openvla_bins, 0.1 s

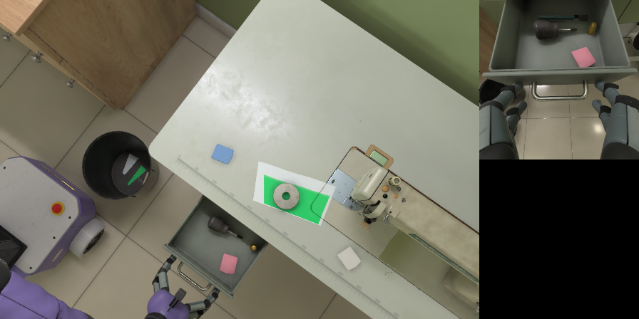R -117 289 1028, 35 -36 86, 81 59 -8, 112, tips 18 -64 147, 18 64 147, -18 64 147, -18 -64 147. Camera 1742, 0 -13 -99

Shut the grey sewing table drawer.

136 117 130 128 128 128 226 128 128 128 128 128 128 128 128 128 128 128 128
